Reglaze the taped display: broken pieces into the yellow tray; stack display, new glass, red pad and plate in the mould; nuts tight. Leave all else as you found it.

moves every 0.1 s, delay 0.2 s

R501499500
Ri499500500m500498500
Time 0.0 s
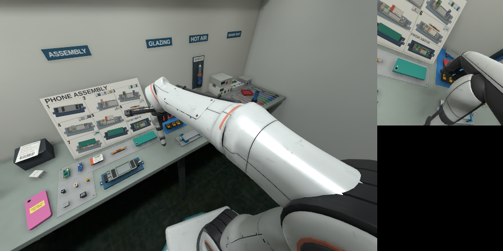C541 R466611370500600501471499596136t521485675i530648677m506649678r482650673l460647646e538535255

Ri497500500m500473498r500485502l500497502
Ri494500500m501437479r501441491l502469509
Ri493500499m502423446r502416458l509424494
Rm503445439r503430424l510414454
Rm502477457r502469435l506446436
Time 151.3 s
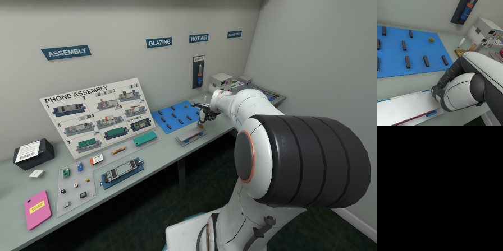C541 R518632404479598502508500600000t534571669i525580677m509564588r486561579l469560572e529534273

R506483500t489468507i499515501m500496512r500497512l501497511
R502486501t490471506i498516502m500499512r500497511l501497509
R499492502
Rm500500503r500500503l500500502
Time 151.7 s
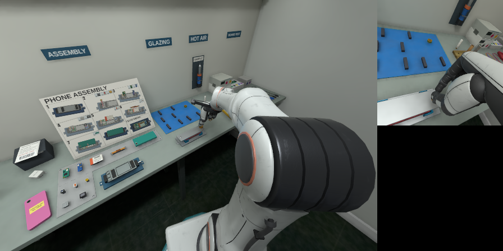C541 R519628405480598502508500600000t525552674i523584676m509561598r486559586l469557578e529534273

Rm499500502l500500501
Rr500500501
hold
hold
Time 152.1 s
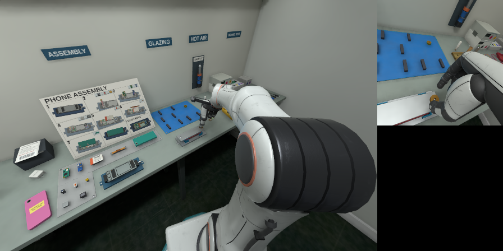C541 R519626405480598502508500600020t521537677i522596678m509561605r486557593l469556584e529534273

R499500503
R497500509
R494500521
R490500534500499500500
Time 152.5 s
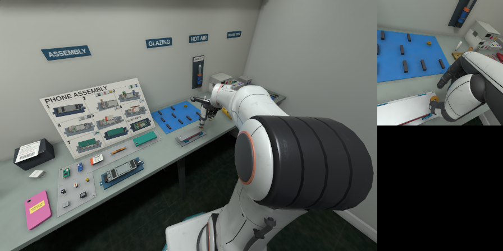C541 R518626407480598502508500600020t521537677i522596678m509561605r486557594l470556584e529534273

R487500543500498500500
R485500550
R484500553501499501500
R485500553502498501500
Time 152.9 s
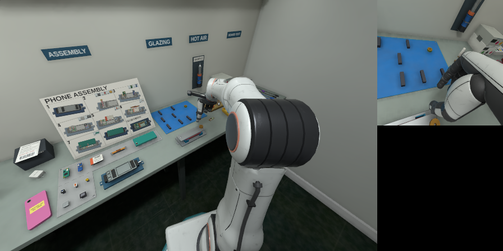C541 R514626422480598500506501600020t521537677i522596678m509561605r486557594l470556584e529536287

R484499554
R484499553502499501500
R485499552502499501500
R485500553502498500500
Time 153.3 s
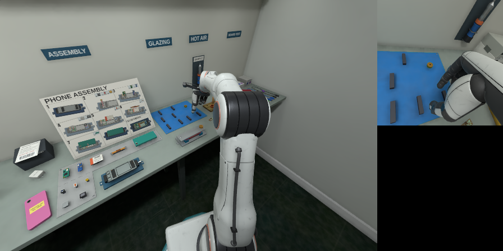C541 R506626446480598500503501600020t521537677i522596678m509561605r486557594l470556584e528544309

R485504550
R486511544502499501500
R490513534
R494511522
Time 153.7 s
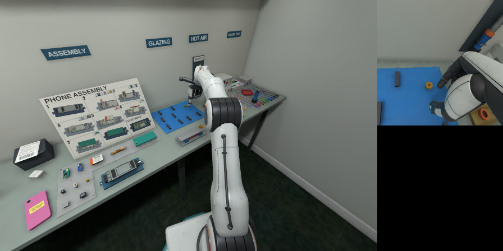C541 R498628468480598499500501600020t521537677i522596678m509561605r486557594l470556584e524559331

R497505510
R499501503
R500499500501500500500
Ri501500500
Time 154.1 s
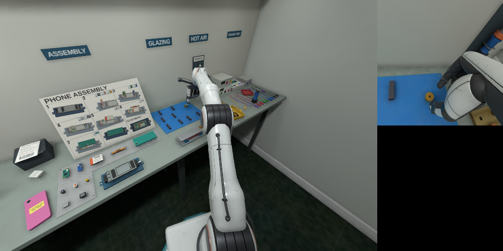C541 R496632477479598500500500600020t521537677i522596678m509561605r486557594l470556584e523571341

Rm499501500
hold
R499501499
R497506499
R495511499
R494514499500499500500
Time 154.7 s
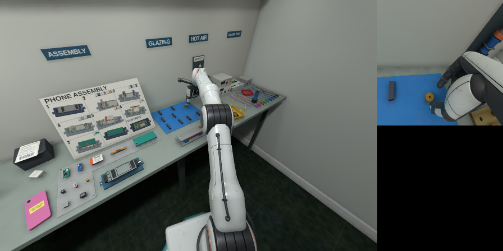C541 R496632477479598500500500600021t521537677i523596678m508562605r486557594l470556584e523571341

R495513499
R497509499
R498503499
hold
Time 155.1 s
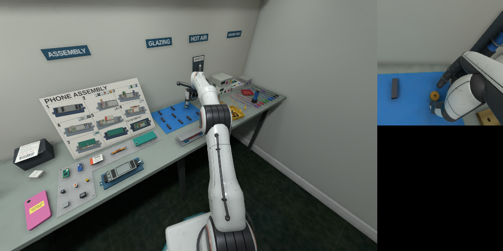C541 R493638477479598500499500600021t521537677i523596678m508562605r486557594l470556584e522571341

hold
Rt500504500i499496500
Rt501509500i500491500
Rt500512500i500488500
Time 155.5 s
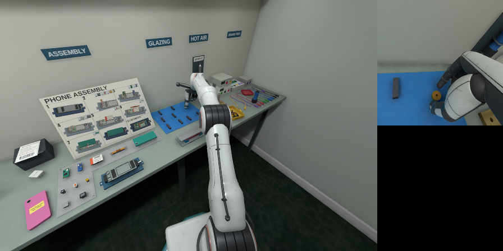C541 R493639477479598500499500600021t521537677i523596678m508562605r486557594l470556584e522571341

R501501498t500501500i499497499m501500500
Rt500504499i499494498m501500499r500500499l501500499
Rt500508498i500490497m501500495r500500496l501500496
R500500499t500510497i501489497
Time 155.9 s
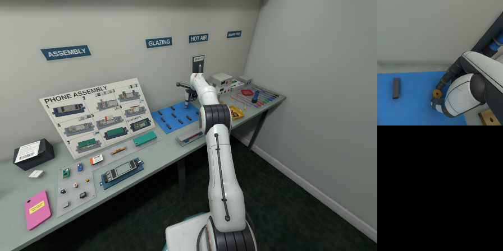C541 R493639477479598500499500600009t522545677i522589678m508562605r486557594l470556584e522571341

Rm500500495r500500496l501501496
Rt501511497i502489497m500500496r500500496l501501496
Rm500500496r500500496
Rt500511497m500500496r500501496l500501497
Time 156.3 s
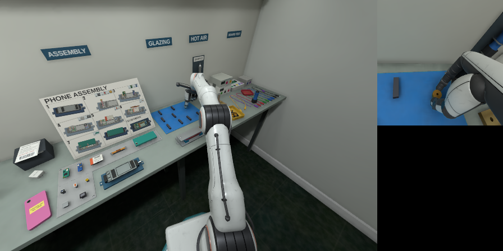C541 R493639477479598500499500600008t522545676i522586678m509563600r486557589l470556580e522571341

R500498499i501490497m500500496r500501496l500501497
R500493499m500500496r500501496l500501497
R500485499t500509498i501492498m500500496r499501496l500501497
R501473499t500505499i501496499m500500496r499502498
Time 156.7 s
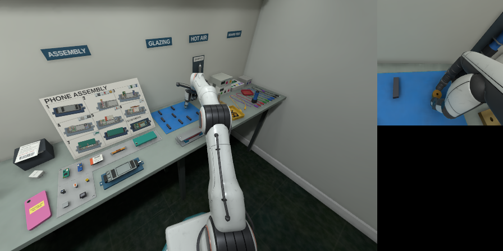C541 R493639477479598500499500600008t521546676i522586678m509563595r486557584l470558575e522571341

R501467496500499500500m500501498r499502499
R500470489500496500500m500500501r500502501l500500501
R499480480500492500500
R499489469500487500500r500500502l501499502
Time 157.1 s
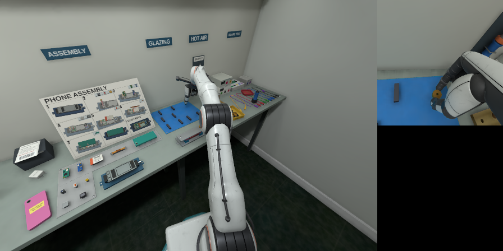C541 R493628475479598500498500600009t521545676i522587678m509563591r486559581l469559573e522570340

R499496460500484501500t500506498i500493498
R498498455500482501500t500508498i501492498m500501499r499501499l501500500
R498499452499481500500t500509498i501491498m500501498r499501497l500501498
R498498452499480500500t501510498i502490497m500501498
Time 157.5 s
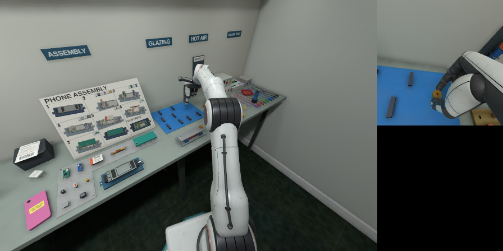C541 R492625461480598496478499598008t521546676i522587678m509563592r486559583l470558575e524559331

R498499452499480501500i502489497m500500498r500501498l500501498
R497499451498480501500t501510497
R497499451498480501500t501511497r500501499
R498499451498480500500
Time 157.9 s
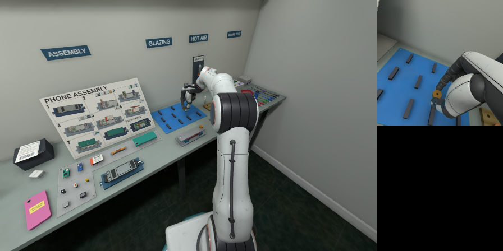C541 R493624439482598492451498587008t521546676i523587678m509564590r485561580l469559573e528549318

R498499452498480500500i501489497
R497499451498480501500
R497499451498480501500
R497498451498480500500
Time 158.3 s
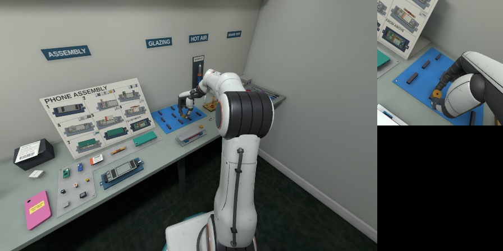C541 R492624418486598487428499570008t521546676i523587678m509564589r486561580l469559572e529543308

R497500453498480500500
R498505456498482500500
R499507464498485500500
R499505474498489500500
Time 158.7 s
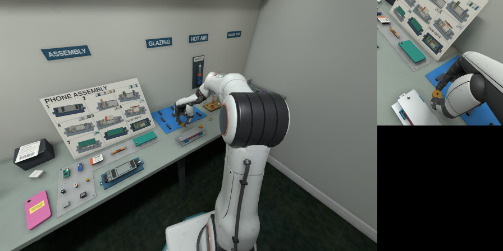C541 R491625398490598484411499546008t521546676i522587678m509564589r486561580l469559572e529539299

R499501485498494500500
R500500493498497500500
Rt500510498i501490497
Rt501506498i501493498
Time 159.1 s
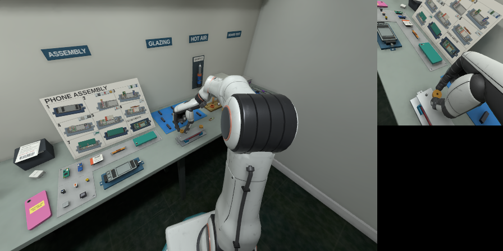C541 R491627388493598481406499534008t521546676i522587678m509564589r486561580l469559572e529538295

Rt500504499i500495499m500500501r500500501l501499501
R500500499m500500502r500499502l501499502
R499500497m500500503
R498500495m500500503r500499502l501499502
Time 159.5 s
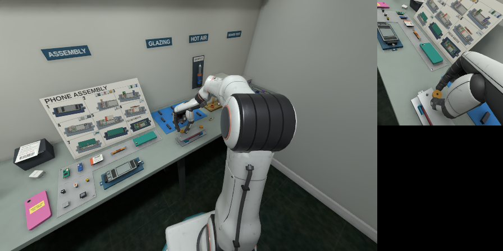C541 R491627388493598480406500534009t521545676i522587678m510563590r486561580l469559573e529538296

R498500494
R499500494
R499500495
R498500495
